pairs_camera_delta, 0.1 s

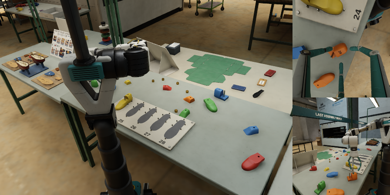R -357 -6 1594, 9 82 57, -81 39 -43, 69, tips 0 -41 200, 35 20 200, -35 20 199. Base. Camera 954, -10 -82 -57

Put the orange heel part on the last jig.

position x=+2 y=+10 z=+6 thumb thumb_x=+0 thumb_y=+0 thumb_z=+0 index index_x=+0 index_y=+0 index_z=+0 middle middle_x=+0 middle_y=+0 middle_z=+0 | base forward=+0 left=+0 turn_left=+0.0
